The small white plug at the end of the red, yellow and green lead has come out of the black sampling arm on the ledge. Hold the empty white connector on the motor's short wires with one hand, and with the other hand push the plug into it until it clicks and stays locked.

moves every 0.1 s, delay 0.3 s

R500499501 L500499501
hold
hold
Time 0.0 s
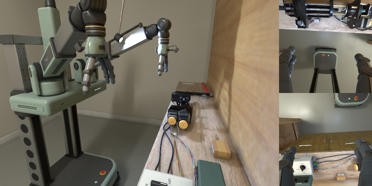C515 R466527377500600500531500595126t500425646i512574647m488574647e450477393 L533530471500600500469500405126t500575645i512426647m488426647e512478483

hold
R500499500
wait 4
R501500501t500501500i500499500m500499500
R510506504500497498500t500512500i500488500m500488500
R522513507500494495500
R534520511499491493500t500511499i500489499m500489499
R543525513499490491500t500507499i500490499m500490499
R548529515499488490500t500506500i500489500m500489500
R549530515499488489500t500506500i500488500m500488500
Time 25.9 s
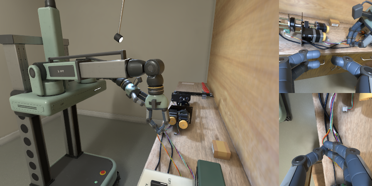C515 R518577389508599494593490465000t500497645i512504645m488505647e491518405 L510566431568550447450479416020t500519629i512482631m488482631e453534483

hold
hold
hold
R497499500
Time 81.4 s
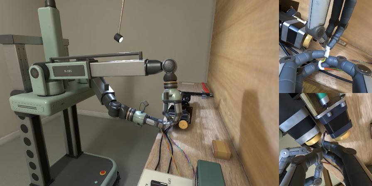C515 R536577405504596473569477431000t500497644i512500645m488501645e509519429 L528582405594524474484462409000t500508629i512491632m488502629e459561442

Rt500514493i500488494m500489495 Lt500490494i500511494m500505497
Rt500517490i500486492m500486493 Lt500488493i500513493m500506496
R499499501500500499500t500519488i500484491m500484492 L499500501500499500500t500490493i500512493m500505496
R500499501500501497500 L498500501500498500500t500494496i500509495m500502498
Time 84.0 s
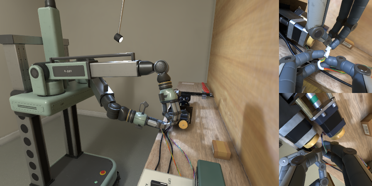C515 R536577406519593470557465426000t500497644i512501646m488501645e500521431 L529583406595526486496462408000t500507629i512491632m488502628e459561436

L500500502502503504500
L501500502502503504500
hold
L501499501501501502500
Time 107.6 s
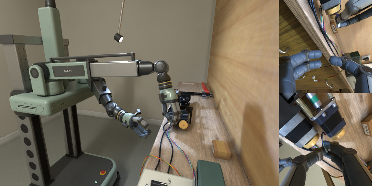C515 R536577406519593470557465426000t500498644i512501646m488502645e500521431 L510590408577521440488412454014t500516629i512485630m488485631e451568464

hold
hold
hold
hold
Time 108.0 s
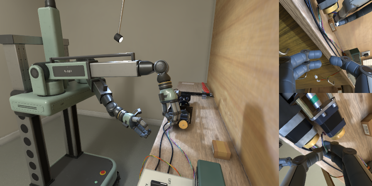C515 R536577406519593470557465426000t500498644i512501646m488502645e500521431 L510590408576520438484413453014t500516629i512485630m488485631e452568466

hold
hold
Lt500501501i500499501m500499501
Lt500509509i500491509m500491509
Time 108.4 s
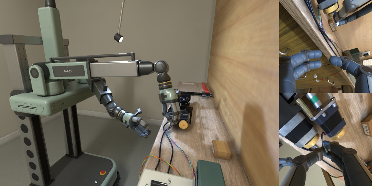C515 R536577406519593470557465426000t500498644i512501646m488501645e500521431 L510590408576520438484413453014t500516629i512485630m488485631e451568466

Lt500527517i500471517m500471517
Lt500546516i500453516m500453516
Lt500545508i500456508m500456508
Lt500533500m500472500
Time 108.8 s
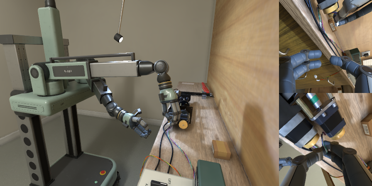C515 R536577406519593470557465426000t500498644i512501646m488501645e500521431 L510590408576520438484413453018t500518632i512483633m488483633e451568466

Lt500517497i500483497m500484497
hold
Lt500503499
hold
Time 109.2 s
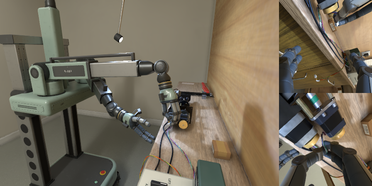C515 R536577406519593470557465426000t500498644i512501646m488501645e500521431 L510590408576520438484413453116t500568648i512435649m488435649e451568466

hold
hold
Lt500499500i500501500m500501500
Lt500488500i500512500m500511500
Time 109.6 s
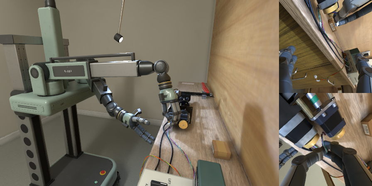C515 R536577406519593470557465426000t500498644i512501646m488501645e500521431 L510590408576520438484413453126t500575646i512426647m488427647e451568466

Lm500511500
Lt500489499i500511499m500510499
Lt500493499i500510499m500510499
Lt500494500i500511500m500511500
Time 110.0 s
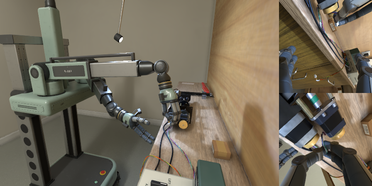C515 R536577406519593470557465426000t500498644i512501646m488501645e500521431 L510590408576520438484413453125t500572646i512429647m488430647e451568466

Lt500494500i500512500m500512500
Lt500494500i500513500m500512500
Lt500493500i500512500m500512500
Lt500492500i500512500m500512500
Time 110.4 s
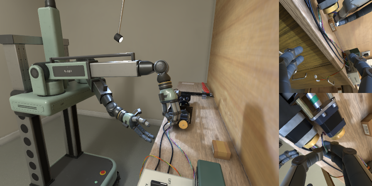C515 R536577406519593470557465426000t500498644i512501646m488501645e500521431 L510590408576520438484413453098t500559645i512445646m488444647e452568466

Lt500491500i500512500m500512500
Lt500491500i500512500m500512500
Lt500491500i500512500m500512500
Lt500491500i500512500m500512500
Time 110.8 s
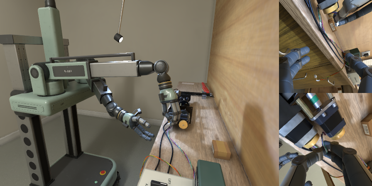C515 R536577406519593470557465426000t500498644i512501646m488501645e500521431 L510590408576520438484413453076t500551646i512459647m488459647e451568466

Lt500489500i500512500m500512500
Lt500488500i500511500m500512500
Lt500488500i500505500m500506500
Lt500488500i500504500m500505500
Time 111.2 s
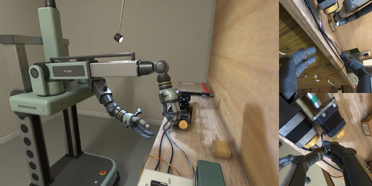C515 R536577406519593470557465426000t500498644i512501646m488501645e500521431 L510590408576520438484413453051t500541646i512473647m488472647e451568466

Lt500487500
Lt500497499i500504499m500504499
Lt500490496i500510497m500509497
Lt500496499i500503499m500503499
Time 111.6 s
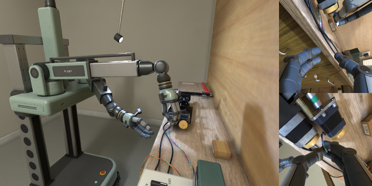C515 R536577406519593470557465426000t500498644i512501646m488501645e500521431 L510590408576520438484413453027t500526646i512482647m488482647e451568466

Lt500489497i500505498m500506498
Lt500501502i500495502m500495502
hold
hold
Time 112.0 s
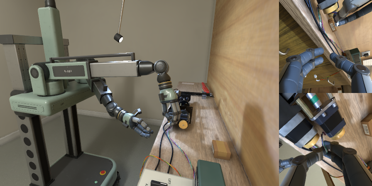C515 R536577406519593470557465426000t500498644i512501646m488501645e500521431 L510590408576520438484413453010t500516643i512489645m488489645e451568466

hold
L501499499m500499500
L503499498
L505500496
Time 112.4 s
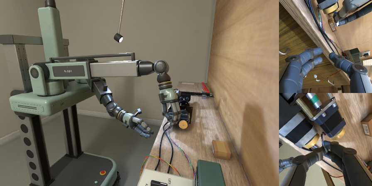C515 R536577406519593470557465426000t500498644i512501646m488501645e500521431 L510590408576520438484413453015t500517645i512484647m488485647e451568466

L505501496
L505501496
L504500496
hold
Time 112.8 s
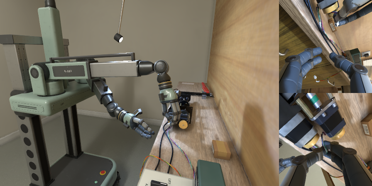C515 R536577406519593470557465426000t500498644i512501646m488501645e500521431 L511590407576520438484413453016t500517645i512484647m488484647e452568465

hold
hold
L494503500
L488507499
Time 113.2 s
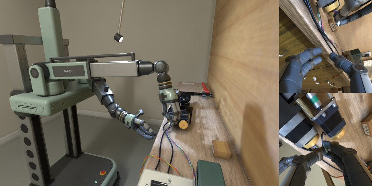C515 R536577406519593470557465426000t500498644i512501646m488501645e500521431 L513591406576520438484413453016t500517645i512484647m488484647e454569463

L482512497498499503500
L480514494495498506500
L482515488491496511500
L485516484489494514500
L487516482487493517500
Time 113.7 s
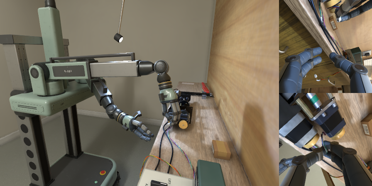C515 R536577406519593470557465426000t500498644i512501646m488501645e500521431 L509593405576521438485413453016t500517645i512484647m488484647e451571463

L487516482487493518500
L487516482486493518500
L488516481486493518500
L488516481486493518500
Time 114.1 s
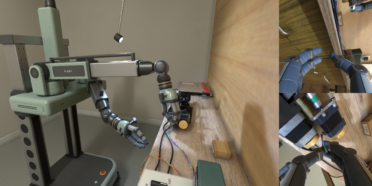C515 R536577406519593470557465426000t500498644i512501646m488501645e500521431 L504599400576525440502407464016t500517645i512484647m488484647e446574457

L488516481487493518500
L488515482487493518500
L488514483487494517500
L491511486490495513500
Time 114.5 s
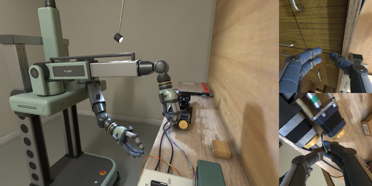C515 R536577406519593470557465426000t500498644i512501646m488501645e500521431 L499605394575531442525405481016t500517645i512484647m488484647e444576450

L494508491493497509500
hold
L498501499
hold
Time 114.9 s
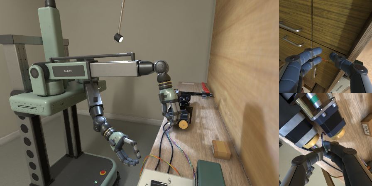C515 R536577406519593470557465426000t500498644i512501646m488501645e500521431 L495611387573537442544410499016t500517645i512484647m488484647e442578444

hold
L500499500
L500499499499499501500
L501501496497497503500
L501503492494495506500
L501505487490493510500
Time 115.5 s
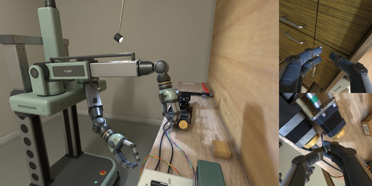C515 R536577406519593470557465426000t500498644i512501646m488501645e500521431 L494612386572538442548412502016t500517645i512484647m488484647e442578443

L501506484488491513500
L502507482487489514500
L502507481487489514500
L502507481487489514500
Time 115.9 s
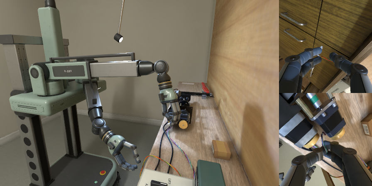C515 R536577406519593470557465426000t500498644i512501646m488501645e500521431 L495613384572539443553416510016t500517645i512484647m488484647e442579440

L503507482487490513500
L504507485490492510500
L505506489494495506500
L505504494
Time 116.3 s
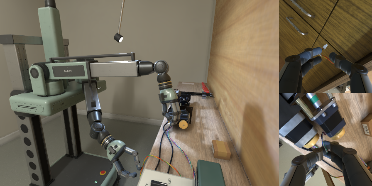C515 R536577406519593470557465426000t500498644i512501646m488501645e500521431 L495616377573543446564429530016t500517645i512484647m488484647e443580432

L504502497
hold
hold
hold
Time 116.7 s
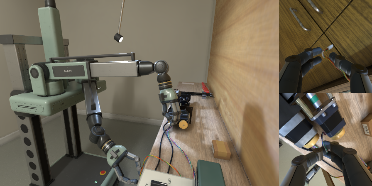C515 R536577406519593470557465426000t500498644i512501646m488501645e500521431 L497619373573544448567439541016t500517645i512484647m488484647e444582426

L502500499
L505501497
L506501495
L506501495
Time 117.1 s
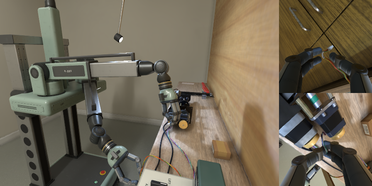C515 R536577406519593470557465426000t500498644i512501646m488501645e500521431 L497619372573545448567439541016t500517645i512484647m488484647e445582426

L504501497
L503500498
hold
L501499500t500495500i500506500m500506500
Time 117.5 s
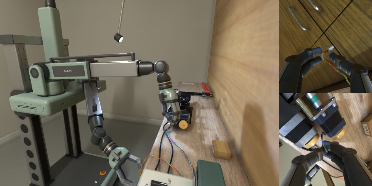C515 R536577406519593470557465426000t500498644i512501646m488501645e500521431 L499620371573545448567438541016t500517645i512484647m488484647e446583424

hold
Lt500495500i500506500m500506500
Lt500495500i500506500m500506500
Lt500495500i500506500m500506500
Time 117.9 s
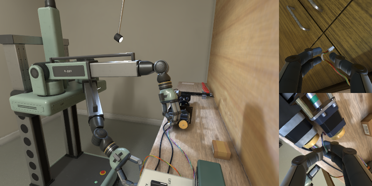C515 R536577406519593470557465426000t500498644i512501646m488502645e500521431 L500620370573545448567438541014t500516645i512485647m488485647e447583424

Lt500495500i500507499m500506500
Lt500494499i500508498m500507499
Lt500494499i500509498m500506499
Lt500497499i500504498m500503499
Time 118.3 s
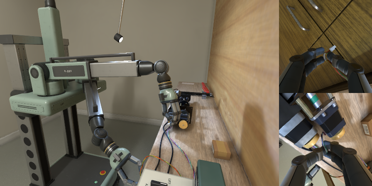C515 R536577406519593470557465426000t500498644i512501646m488502645e500521431 L500620370573544448567438541003t500511646i512490648m488492647e447583424

Lt500493497i500506497m500505497
Li500507497m500506497
Lt500493497
hold
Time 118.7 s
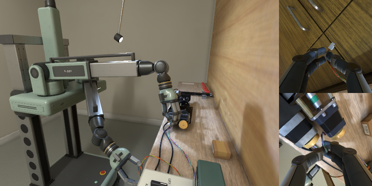C515 R536577406519593470557465426000t500498644i512501646m488502645e500521431 L500620370573544448567438541000t500509647i512493648m488495648e447583424

hold
hold
hold
hold
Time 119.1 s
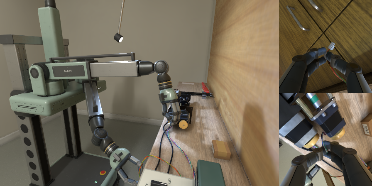C515 R536577406519593470557465426000t500498644i512501646m488502645e500521431 L500620370573544448567438541000t500509646i512494648m488496647e447583424

L499493503503501498500
L498486505507503495500
L496477508512504492500
L495472510515505490500
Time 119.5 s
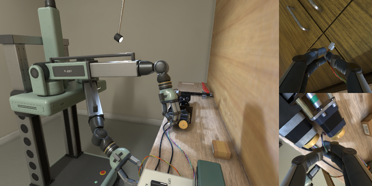C515 R536577406519593470557465426000t500498644i512501646m488502645e500521431 L500620370573544448567438541000t500509646i512494648m488496647e447583424

L495469512517505489500
L495470512517505488500
L497471514517505488500
L500472516517506488500
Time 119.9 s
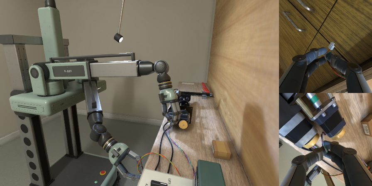C515 R536577406519593470557465426000t500498644i512501646m488502645e500521431 L499614373574545450563429530000t500509646i512494648m488496647e445578425

L503474518518506488500
L505475520517506488500
L505476520517505488500
L506477521517505488500
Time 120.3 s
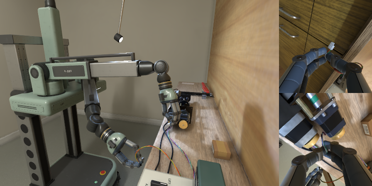C515 R536577406519593470557465426000t500498644i512501646m488502645e500521431 L498604377577544454554416510000t500509646i512494648m488496647e442569428

L507478521517505488500
L509479522517505488500
L513482523517505488500
L516484524517505488500
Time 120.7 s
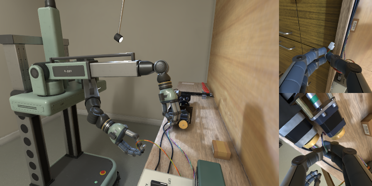C515 R536577406519593470557465426000t500498644i512501646m488502645e500521431 L500595384580542458541410488000t500509646i512494648m488496647e442563433

L519486524517506488500
L519487523517506488500
L520489523516505489500
L520490521514504490500
